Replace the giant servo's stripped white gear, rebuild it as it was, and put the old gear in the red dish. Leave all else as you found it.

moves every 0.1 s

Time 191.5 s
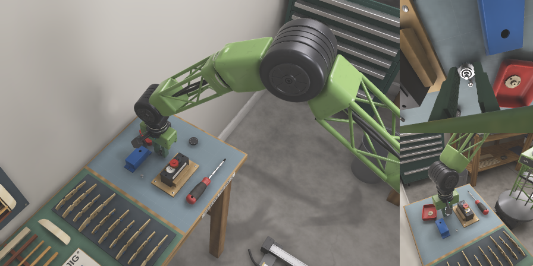C552 R467754424500600500418500557024e548617385

R504463496
R509460490
R515463484
R519471479
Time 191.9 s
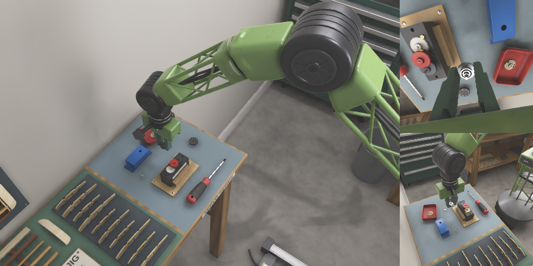C552 R472737418499600500418499557024e555605380

R521479477
R521489477
R520496478
R514501485
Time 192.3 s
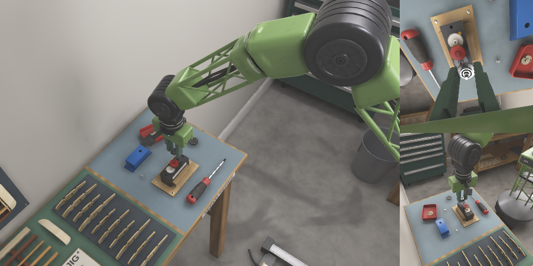C552 R481732409500600500418499557024e562595373

R506504493
R501507499
R500509500
hold
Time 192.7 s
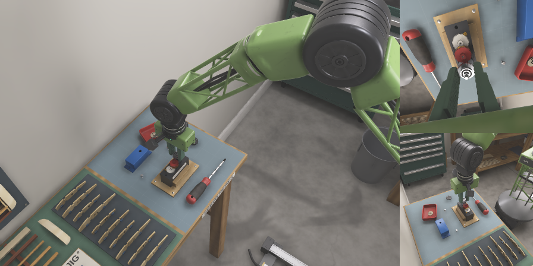C552 R482735408500600500418500557024e562596373

hold
R500500500
hold
hold
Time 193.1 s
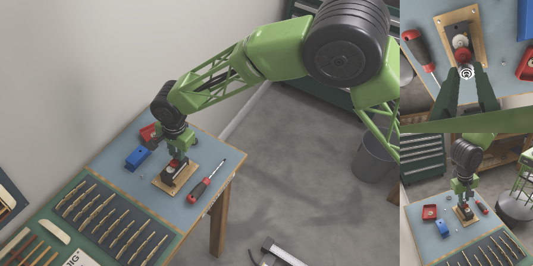C552 R482736408500600500418500557024e562596373

hold
R501503499
R501506499
R500508499
R500508500
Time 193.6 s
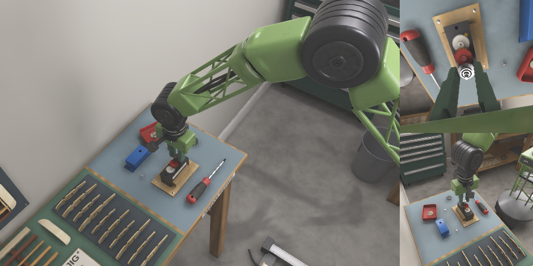C552 R482738408500600500418500557024e561597373

hold
hold
R500500500
hold
R500500500500500500510
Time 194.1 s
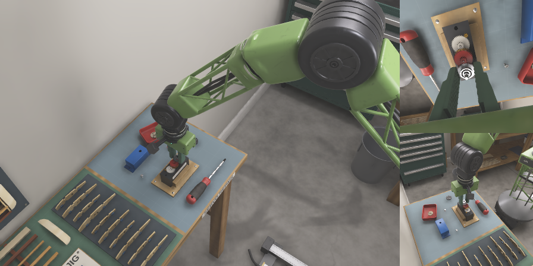C552 R482739408500600500418500557024e560597373

R500499500500500500509
hold
hold
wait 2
R500498500
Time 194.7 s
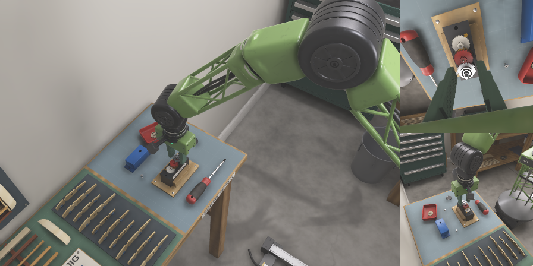C552 R482739408500600500418500557033e560597373

R500491500
R499484500
R494480502
R487481504500500500519
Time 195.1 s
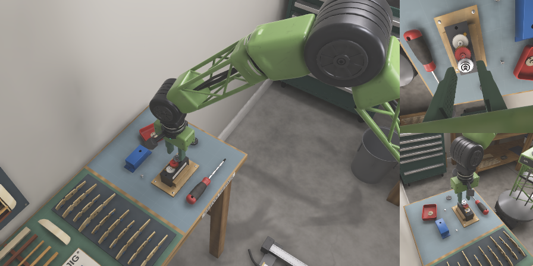C552 R481733408500600500418500557033e562595373

R475488508
R463497512
R456509515
R455517515
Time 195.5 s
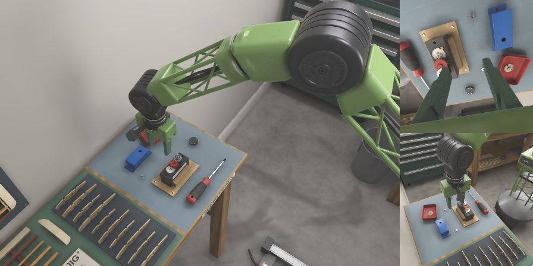C552 R469730412500600500418500557052e555603375

R456523514500500500500
R460526513
R471522510
R483516506
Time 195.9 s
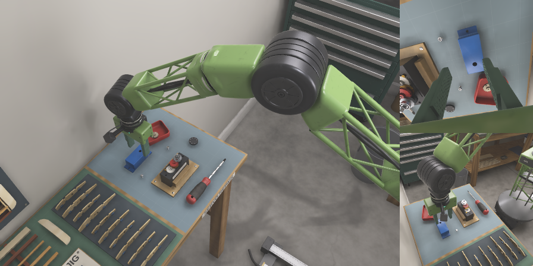C552 R450741418501600500418501557052e543621379

R492512503
R497511501
R500507500
hold
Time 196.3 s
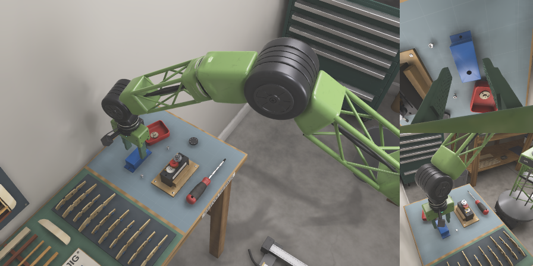C552 R448745419500600500418500557052e540625380

hold
hold
R500504500
R500510501
R500518501
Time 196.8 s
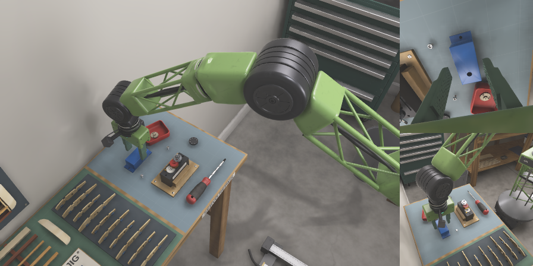C552 R448747419500600500418500557052e540626380

R500521500
R500518500
R500512500
R500506500
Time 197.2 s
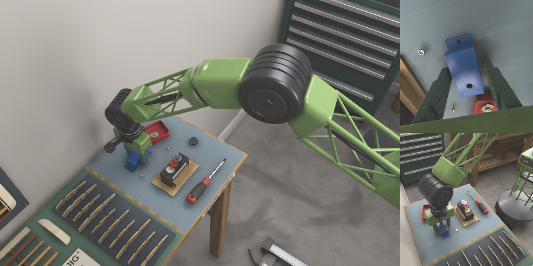C552 R448755419500600500418500557052e538630381

hold
hold
R500500500500500500460
R500500500500500500460
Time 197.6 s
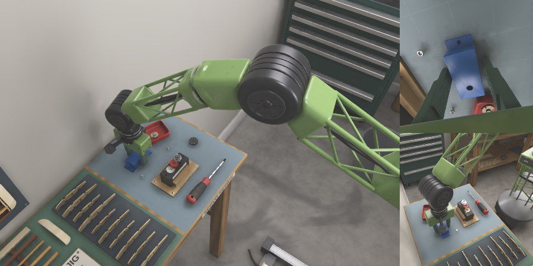C552 R448755419500600500418500557046e538630381

R500500500500500500460
R500500500500500500460
hold
hold
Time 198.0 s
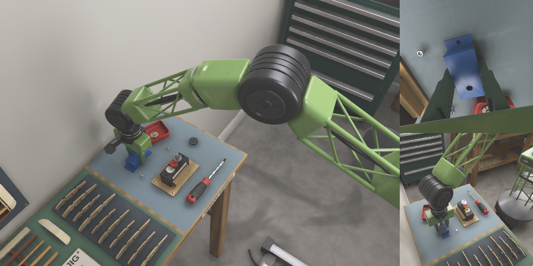C552 R448755419500600500418500557037e538630381

hold
hold
R500491500
R501480500
R506468497
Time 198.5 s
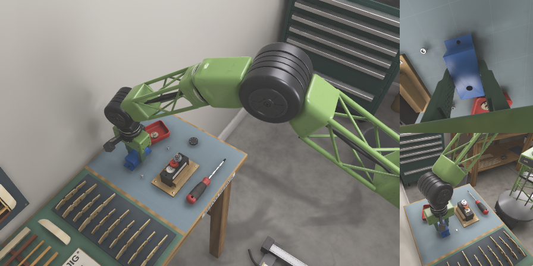C552 R448751419500600500418500557037e539628381

R513462494
R524459489
R534463485
R539468482
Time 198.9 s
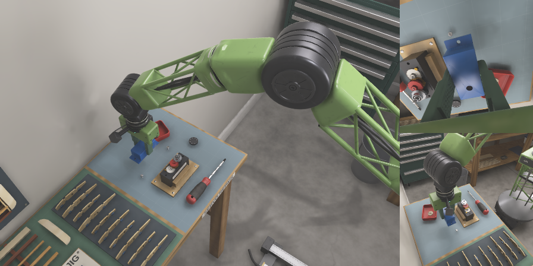C552 R456737416500600500418500557037e549611376

R541473481
R542482480
R540491481
R528499487
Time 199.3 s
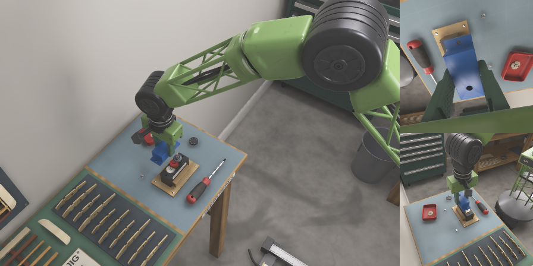C552 R476726406500600500418499557037e562594370

R515502493
R506506497
R502507499
R500506500
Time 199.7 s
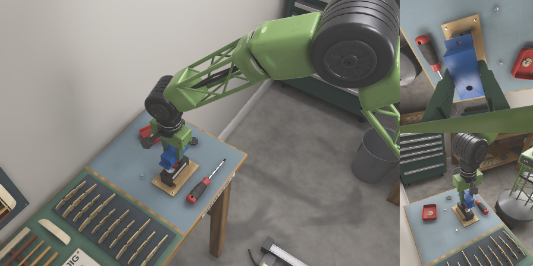C552 R480728404500600500418500557037e563593370

hold
hold
hold
R499505500
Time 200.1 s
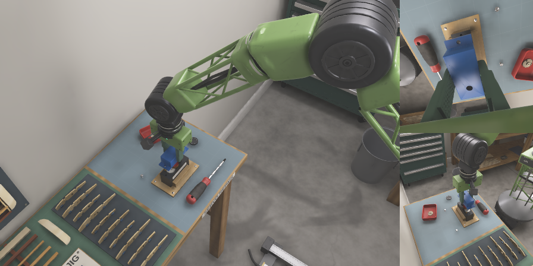C552 R480729404500600500418500557037e563593370

R499511500
R499517500
R500519500
R500515500
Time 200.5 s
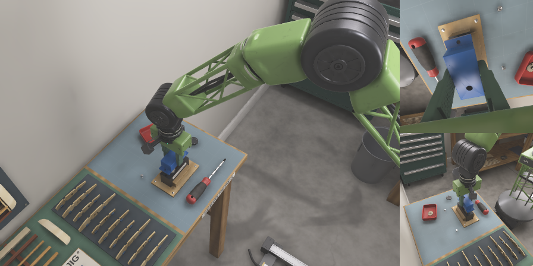C552 R479736404500600500418500557037e560596371

R500510500
R500507500
R500508500
R500507500
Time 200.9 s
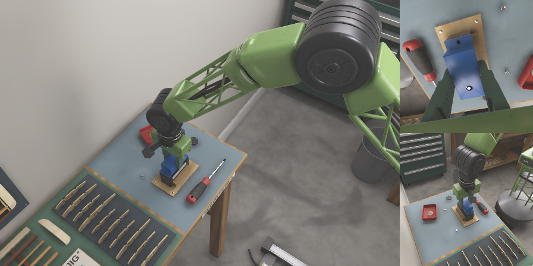C552 R479739404500600500418500557037e558598371

R500506500
hold
hold
hold
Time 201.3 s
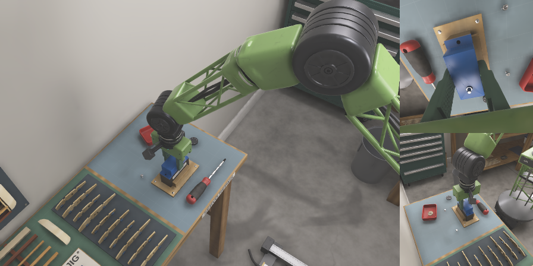C552 R479741404500600500418500557037e558599372

R500500500500500500515
hold
hold
hold
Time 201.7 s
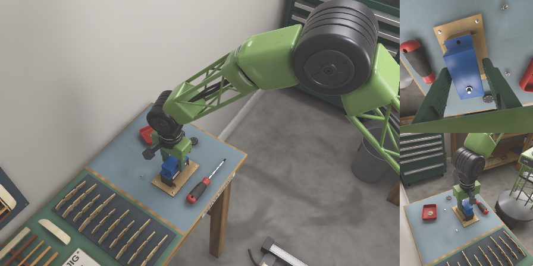C552 R479741404500600500418500557052e558599372

R500496500
R500487500
R500479502
R499475505
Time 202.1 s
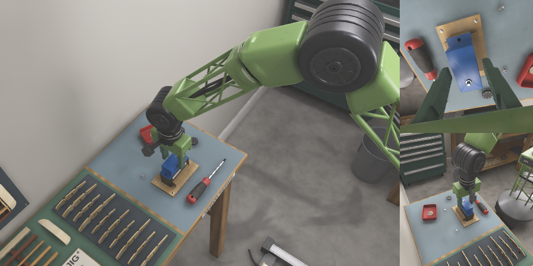C552 R479736405500600500418500557052e560597371

R497478514500500500465
R494485525
R493498534499500500500
R492507536498500501500
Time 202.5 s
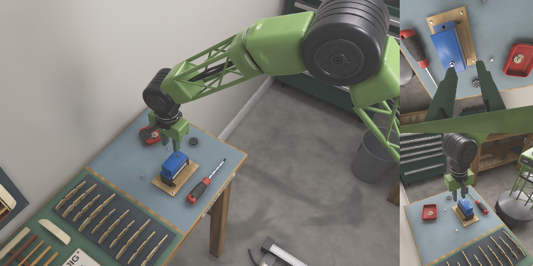C552 R477730414500600499418500557025e561597376

R491518535497500502500
R491530532496500503500
R492535526496500504500
R495530520496500504500
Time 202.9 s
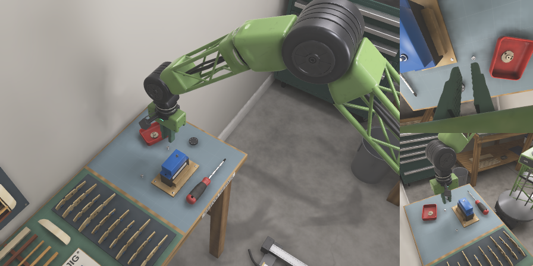C552 R473741428496600494418501557017e557608388

R497523512
R498520506499500501500
R499513500
R500505500
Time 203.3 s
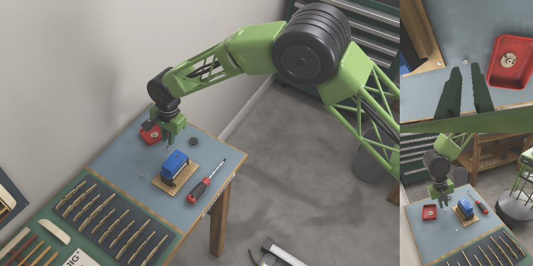C552 R473750431494599491418500557017e555614392

hold
hold
hold
R500505500
R501510500
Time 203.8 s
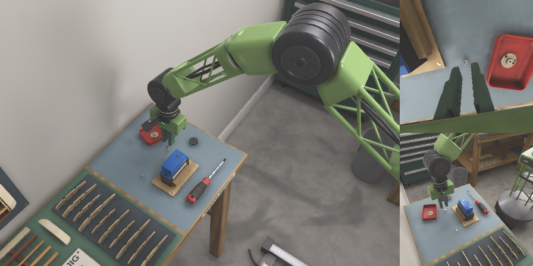C552 R473750431494599491418500557017e554614392

R501513500
R500512500
R500511500
R500508500
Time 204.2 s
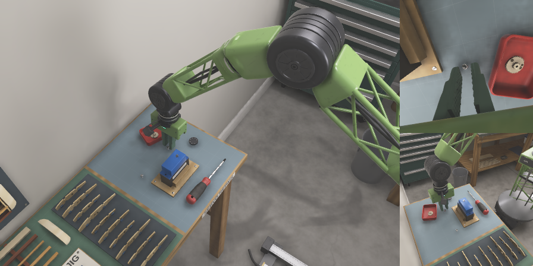C552 R473755431494599491418500557017e553617393

R500504500
hold
hold
R500499500500500500483
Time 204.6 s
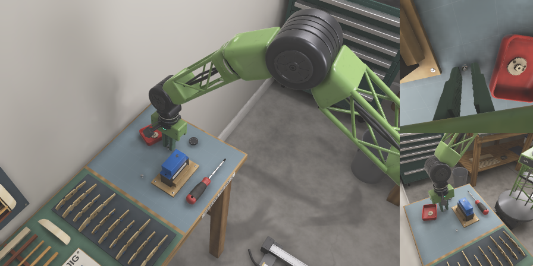C552 R473757431494599491418500557017e552618394

hold
hold
hold
hold
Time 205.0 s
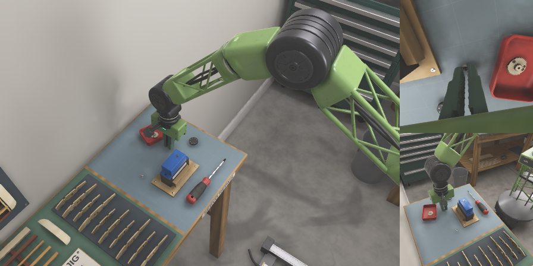C552 R473757431494599491418500557008e552618394

hold
hold
hold
R500493500
R501484500
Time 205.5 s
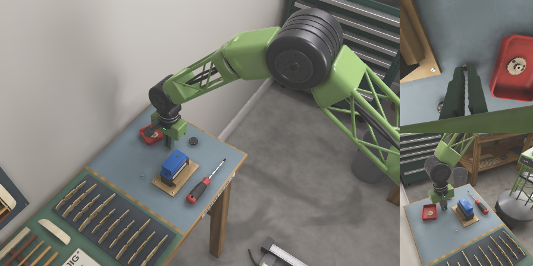C552 R473756431494599491418500557008e553617393

R503471497
R505462494
R509457488
R513459483
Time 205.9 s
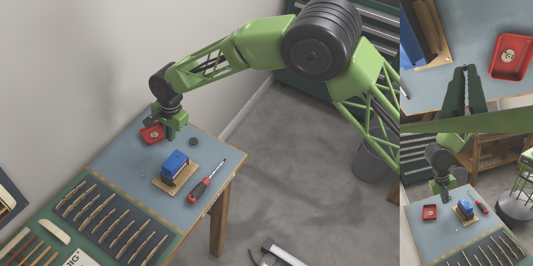C552 R475741429494599491418500557008e559607389

R516467481
R517477481
R518488480
R519498479
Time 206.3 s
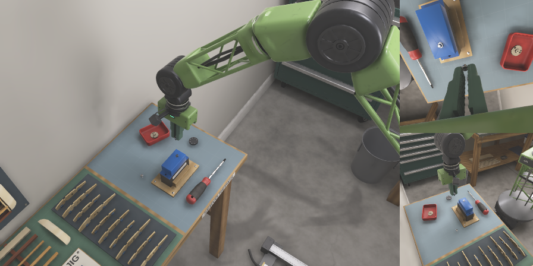C552 R482730420494599491418500557008e566595382

R515509484
R508517489
R502521494
R500519497
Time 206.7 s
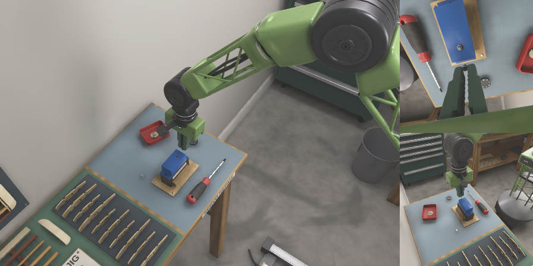C552 R487736415494599491418500557008e566595380

R499515499
R499509499
R500504500
R500501500
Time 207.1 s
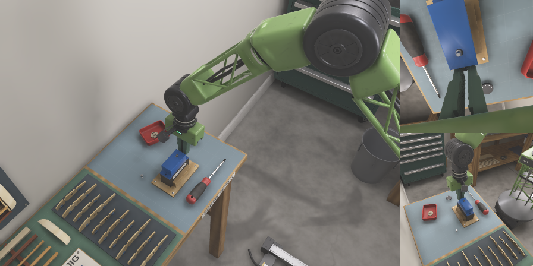C552 R487740414494599491418500557008e564597381

R500500500
hold
hold
R500504500
R500507500
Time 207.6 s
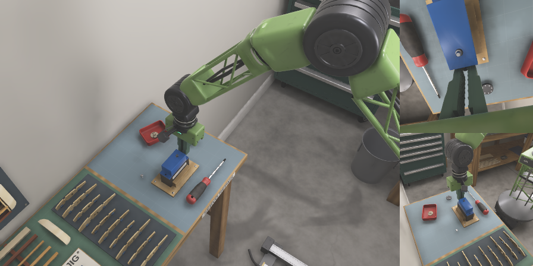C552 R487741414494599491418500557008e564597381

hold
hold
R500500500
hold
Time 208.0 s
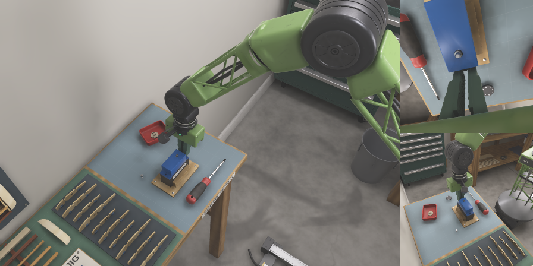C552 R487742414494599491418500557008e563598382

hold
R500501500
R500501500500500500510
R500501500500500500509
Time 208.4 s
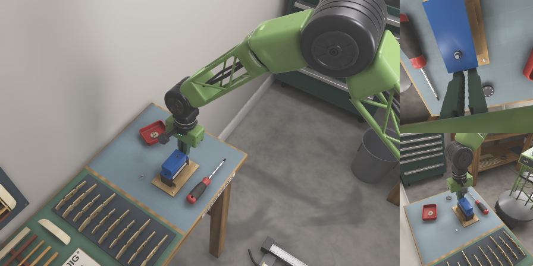C552 R486743414494599491418500557012e563598382

hold
hold
R500499500
R501491501
R501483501
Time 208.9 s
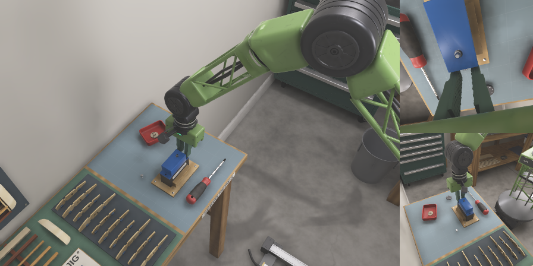C552 R487741415494599491418500557017e564597381

R498476500
R493475498
R483482493
R471492488
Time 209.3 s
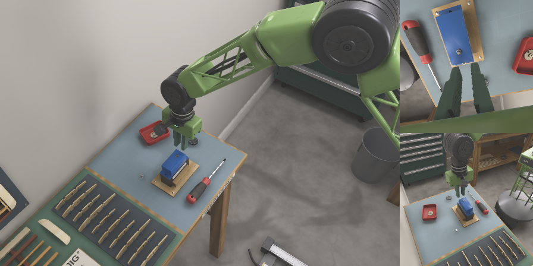C552 R483731413494599491418500557017e566594379

R461499484
R458501482501500499500
R461510483504500498500
R465521486506500496500
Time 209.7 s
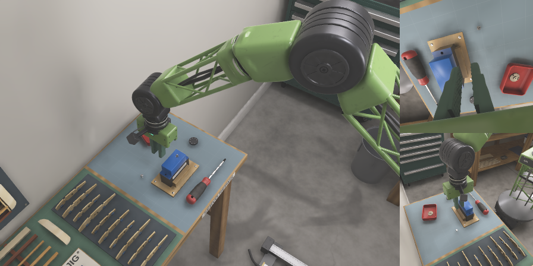C552 R466733406496600494418500557017e555602373

R468529489509500494500
R470532490510500493500
R478527493508500495500
R487518497505500497500
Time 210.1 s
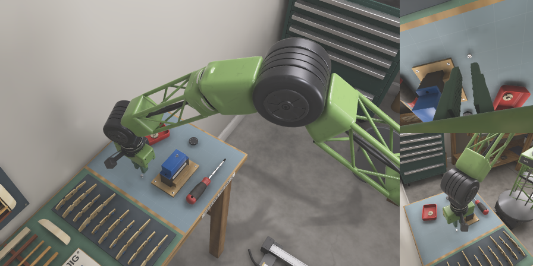C552 R455744402505600505418501557017e541617368

R495512498503500499500
R498512499
R500507500
hold
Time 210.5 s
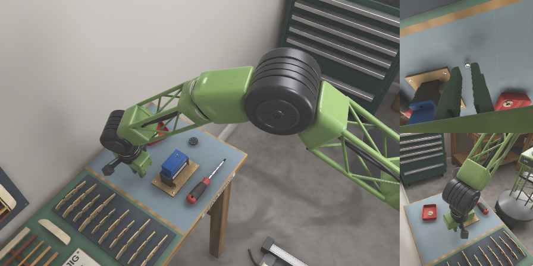C552 R452750401506599509418500557017e539620367

hold
hold
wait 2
R500505501
R500510501
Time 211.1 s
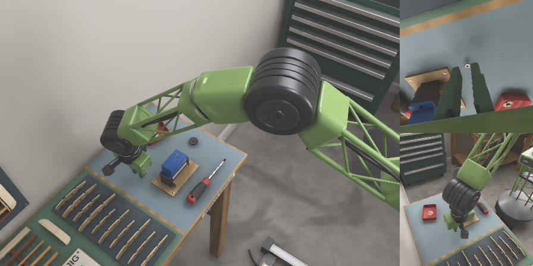C552 R452750401506599509418500557017e538621367

R499513500
R499512500
R500510500
R500508500
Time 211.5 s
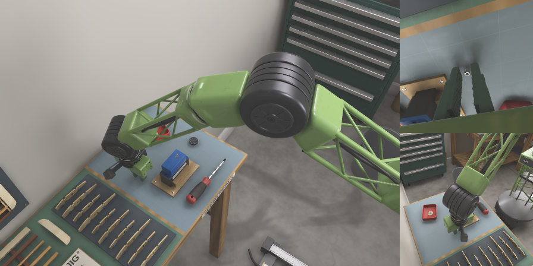C552 R452756402506599509418500557017e537624367

R500505500
hold
hold
R500499500500500500483
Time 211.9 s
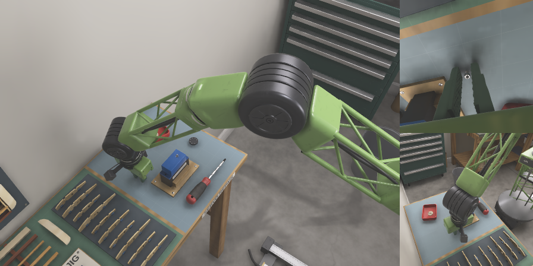C552 R452757402506599509418500557017e536624368

R500500500
hold
hold
hold
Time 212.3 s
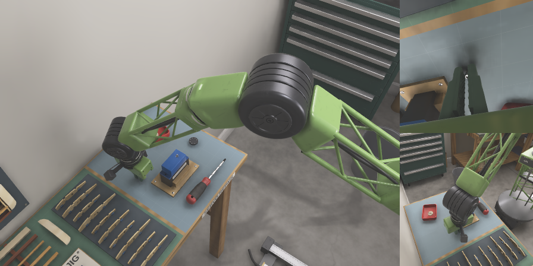C552 R452757402506599509418500557008e536624368

hold
hold
hold
R500493500
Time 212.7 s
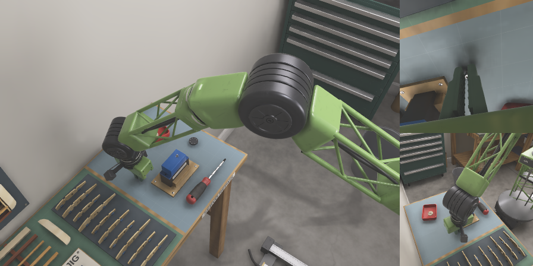C552 R452757402506599509418500557007e536624368

R501484500
R504471499
R507461497
R514456495
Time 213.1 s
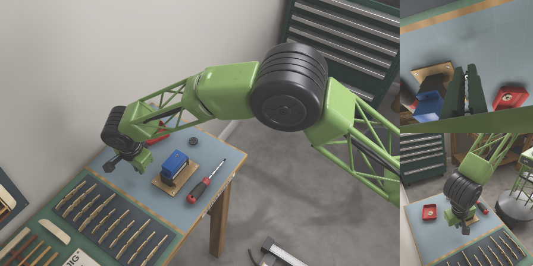C552 R454743401506599509418500557007e541617366

R520459493
R523467492
R523477491
R525489490
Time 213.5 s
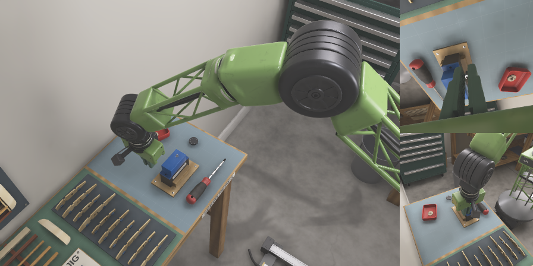C552 R463731398506599509418500557007e551603363

R526498490
R521508492
R514516496
R507521500
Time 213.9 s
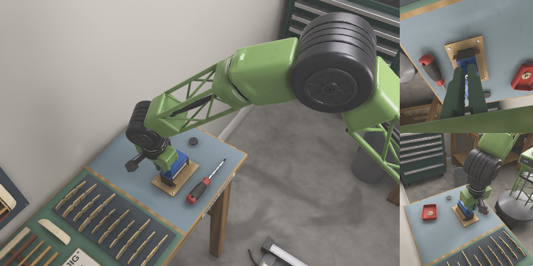C552 R472735394506599509418500557007e554598361

R503520502
R501515501
R500509500
hold
